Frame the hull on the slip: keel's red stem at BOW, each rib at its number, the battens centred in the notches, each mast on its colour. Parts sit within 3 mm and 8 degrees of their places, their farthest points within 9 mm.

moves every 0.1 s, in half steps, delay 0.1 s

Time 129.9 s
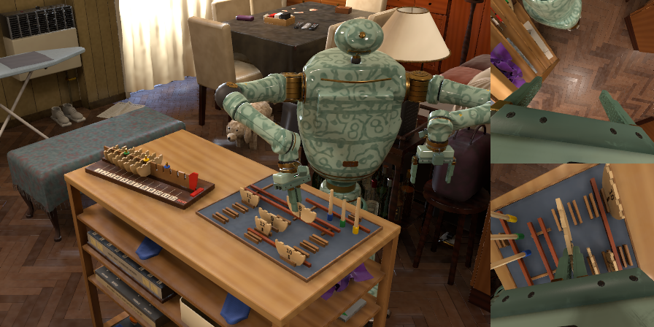C528 R540733607517595475418500443006e486662675 L661735653500600500600500500110e727676683

R414488561500524500500
R412488562502524500500
R412490562502526502500
R410488562502526502500
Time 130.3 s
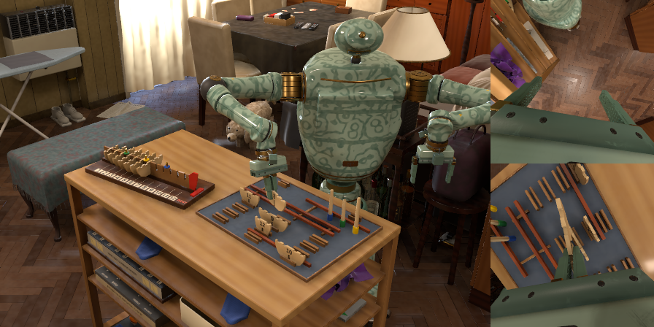C528 R521730620513595472409500459006e473664694 L661735653500600500600500500110e727676683

R412488562502526500500
R413490564500526500500
R413490564500526502500
R412488562502526502500
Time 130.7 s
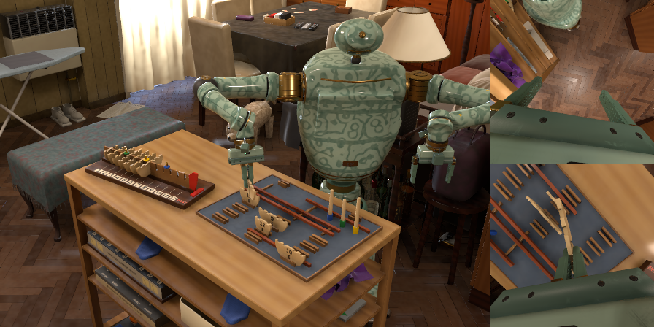C528 R502727634507595470402500478006e465672715 L661735653500600500600500500110e727676683

R410488562502526502500e498556584
R412488562502524502500e503556579
R412488562500524500500e509546569
R412488562500526500500e513536565
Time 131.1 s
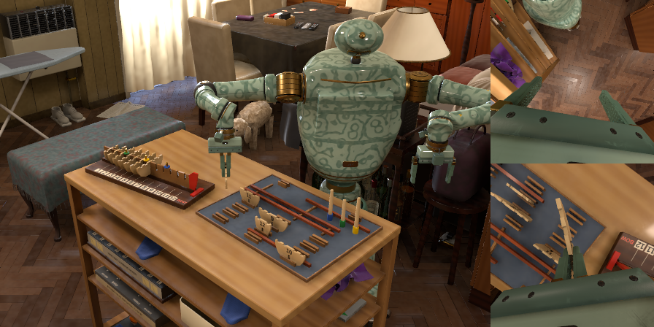C528 R483724648501595470400500497006e464683734 L661736653500600500600500500110e727677683

R411488564502526502500e513528559
R413488564502526502500e514520552
R411488564502526502500e515518546
R410488562502526502500
